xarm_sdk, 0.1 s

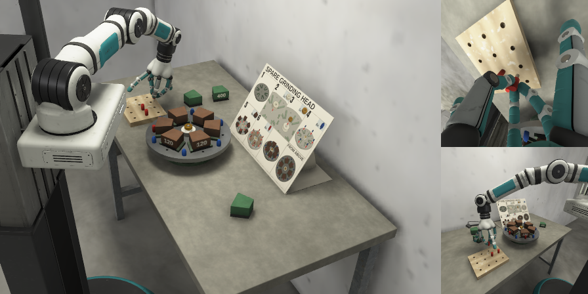R 163 678 89, -27 -11 -96, 64 -76 -9, 10, tips 0 -12 146, 99 -32 140, 7 10 146, -8 11 146, -99 -32 140. Base. Camera 489 -1056 1082, -3 81 -58, 100 4 2
arm.set_servo_cartesian([163.5, 677.9, 89.2, -174.4, 16.1, 41.8])
arm.set_gripper_position(53)
arm.move_thumb(0.0, -12.4, 146.0)
arm.move_index(99.5, -32.2, 140.2)
arm.move_middle(7.1, 10.3, 146.5)
arm.move_ring(-8.2, 11.1, 146.1)
arm.move_little(-99.1, -32.1, 139.6)
base.move(0.0, 0.0, 0.0)

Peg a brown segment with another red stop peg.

arm.set_servo_cartesian([186.6, 656.8, 137.0, -174.4, 16.1, 39.7])
arm.set_gripper_position(0)
arm.move_thumb(0.0, -4.5, 141.8)
arm.move_index(96.5, -31.3, 141.6)
arm.move_middle(3.2, 4.4, 142.5)
arm.move_ring(-3.2, 5.1, 142.1)
arm.move_little(-92.0, -30.1, 143.7)
